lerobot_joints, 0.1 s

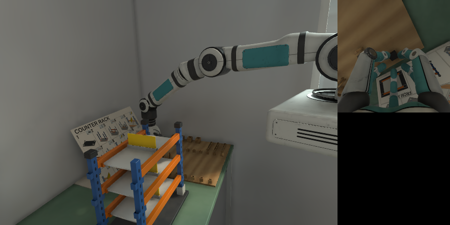R joints -6 85 39 0 56 -16, 769 71 887, -1 0 -100, 93 37 -1, 38, tips 0 -27 146, 27 -8 147, 16 22 146, -15 21 146, -26 -9 146. Torso joints 875. Base. Camera -13 699 1368, 69 -67 -26, -71 -71 -5
{"j1.pos": -5.6, "j2.pos": 84.9, "j3.pos": 39.2, "j4.pos": 0.1, "j5.pos": 56.2, "j6.pos": -16.0, "grip.pos": 24, "thumb_x.pos": 0.0, "thumb_y.pos": -27.2, "thumb_z.pos": 146.3, "index_x.pos": 26.7, "index_y.pos": -8.3, "index_z.pos": 146.9, "middle_x.pos": 16.2, "middle_y.pos": 22.4, "middle_z.pos": 146.3, "ring_x.pos": -15.4, "ring_y.pos": 21.4, "ring_z.pos": 146.1, "little_x.pos": -26.4, "little_y.pos": -8.6, "little_z.pos": 146.1, "t1.pos": 874.5, "forward.pos": 0.0, "left.pos": 0.0, "turn_left.pos": 0.0}

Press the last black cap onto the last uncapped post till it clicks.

{"j1.pos": -5.5, "j2.pos": 85.6, "j3.pos": 38.4, "j4.pos": -0.1, "j5.pos": 56.2, "j6.pos": -16.0, "grip.pos": 24, "thumb_x.pos": 0.0, "thumb_y.pos": -27.0, "thumb_z.pos": 146.3, "index_x.pos": 26.6, "index_y.pos": -8.3, "index_z.pos": 146.9, "middle_x.pos": 15.7, "middle_y.pos": 21.7, "middle_z.pos": 146.4, "ring_x.pos": -15.7, "ring_y.pos": 21.6, "ring_z.pos": 146.2, "little_x.pos": -26.5, "little_y.pos": -8.7, "little_z.pos": 146.2, "t1.pos": 874.6, "forward.pos": 0.0, "left.pos": 0.0, "turn_left.pos": 0.0}
